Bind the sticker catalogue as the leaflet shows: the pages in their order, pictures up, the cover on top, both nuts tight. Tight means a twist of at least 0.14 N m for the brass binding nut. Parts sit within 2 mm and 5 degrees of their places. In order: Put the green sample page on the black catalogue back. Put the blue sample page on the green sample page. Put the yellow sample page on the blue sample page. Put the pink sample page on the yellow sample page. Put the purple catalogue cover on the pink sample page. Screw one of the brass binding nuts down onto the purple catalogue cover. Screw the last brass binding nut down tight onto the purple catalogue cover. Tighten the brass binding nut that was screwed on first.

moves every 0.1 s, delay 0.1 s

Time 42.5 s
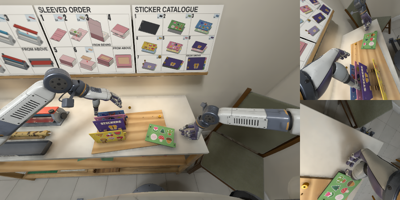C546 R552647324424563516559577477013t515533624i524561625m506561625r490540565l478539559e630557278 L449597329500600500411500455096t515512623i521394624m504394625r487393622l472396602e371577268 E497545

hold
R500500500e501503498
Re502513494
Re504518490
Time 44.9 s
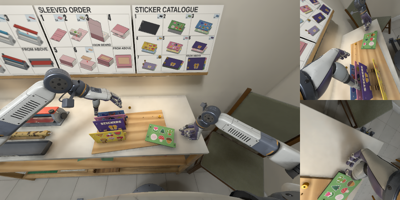C546 R552647324424563516559577477013t515533624i524561625m506561625r490540566l479539560e627593260 L449597328500600500411500455096t515512623i521394624m504394625r487393622l472396602e371578268 E497545

R492478504516489503500
R488474506521486504500
R483473508524484504500
R477476511526483505500
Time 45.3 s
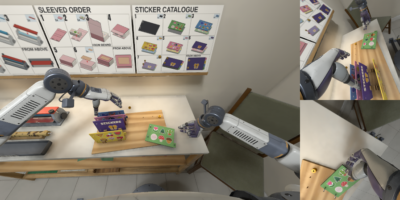C546 R548639326419556517557582503013t515533624i524561625m506561625r490540566l479539560e630589257 L449597328500600500411500455096t515512623i521394624m504394625r487393622l472396602e371578268 E497545

R470480515527482505500
R464485519527482505500
R460490521527482506500
R459492521527483506500
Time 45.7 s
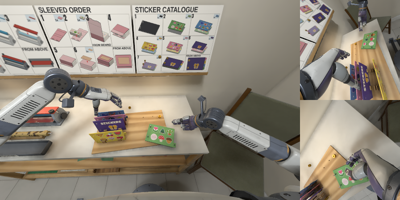C546 R536630332412544514546576547013t515533624i524561625m506561625r490540566l479539560e628592257 L449597329500600500411500455096t515512623i521394624m504394625r487393622l472396602e371578268 E497545

R459492521527483505500
R458492522527482505500
R458492522527482505500e479515521
R458492522527482505500e479509527
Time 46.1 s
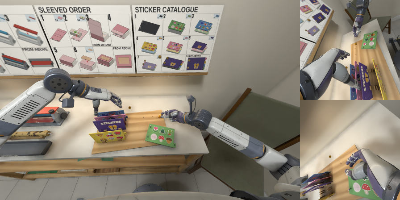C546 R518625340406534505523552582013t515533624i524561625m506561625r490540566l479539560e620602263 L449597329500600500411500455096t515512623i521394624m504394625r487393622l472396602e371578268 E497545

R456492522527482506500e478503534
R454493521526483506500e477494543
R451497517522486504500e473492544
R447502512517490503500e466498540
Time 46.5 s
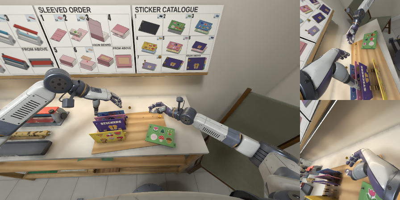C546 R500622349404527491496517598013t515533624i524561625m506561625r490540566l479539560e611603277 L449597328500600500411500455096t515512623i521394624m504394625r487393622l472396602e371578268 E497545

R444509503510494502500e457519521
R445513496e452536502
R454513494501500500500e455537492
R464510495
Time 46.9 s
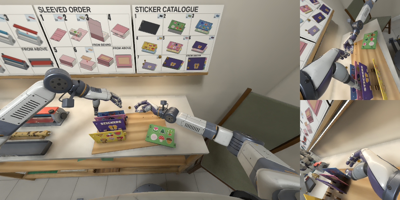C546 R480623351404526486485500599013t515533624i524561625m506561625r490540566l479539560e595609287 L449597328500600500411500455096t515512623i521394624m504394625r487393622l472396602e371577268 E497545

R472508496
R477507497
R481506498
R483505497
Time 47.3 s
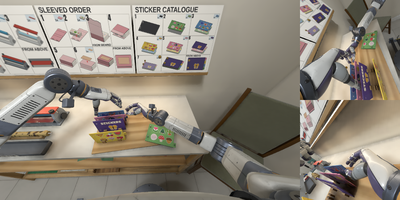C546 R464628349404526486485500599013t515533624i524561625m506561625r490540566l479539560e582618285 L449597328500600500411500455096t515512623i521394624m504394625r487393622l472396602e371578268 E497545

R486504497
R489502498
R494501499
R498501500
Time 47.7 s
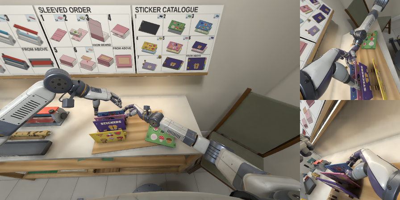C546 R458629348404526486486500599013t515533624i524561625m506561625r490540566l479539560e576621284 L449597328500600500411500455096t515512623i521394624m504394625r487393622l472396602e371578268 E497545

hold
hold
Rt500503500i500496500m500495500
hold
Rt500503500i500495500m500495500
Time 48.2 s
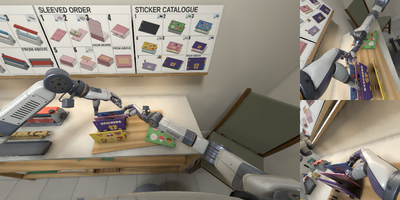C546 R458630348404526486486500599011t515534624i524560625m506560625r490540566l479539560e575621283 L449597328500600500411500455096t515512623i521394624m504394625r487393622l472396602e371578268 E497545

Rt500503500i500495500m500495500
Rt500503500i500495500m500495500
Ri499495500m500495500
Rt500499500i499499500m500499499
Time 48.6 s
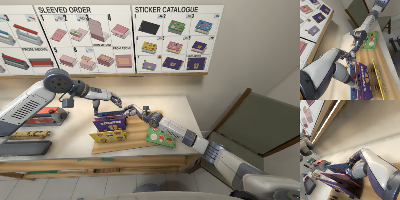C546 R458630348404526486486500599002t515537624i524554625m506554626r490540566l479539560e575621283 L449597328500600500411500455096t515512623i521394624m504394625r487393622l472396602e371578268 E497545

R501496500t501508497i499497498m500496497r500500499l500500499
R502490500t502516494i498494497m499493496r500500497l500500497
R505481501t502521492i498491496m499491495l501500497
R511475501499500500500r500500497
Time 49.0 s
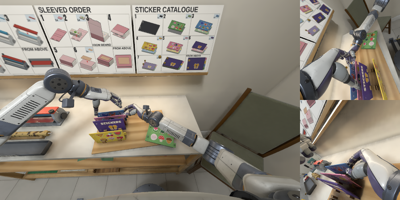C546 R458628348404526486486500599000t515538624i523552625m507552625r490540565l479539559e575621283 L449597328500600500411500455096t515512623i521394624m504394625r487393622l472396602e371578268 E497545

R526476503497500500500r500500497l501501497
R541481506496501500500i498491496
R550489507495501500500r500500497
R552494507495501501500r500500497l500500498e548473501
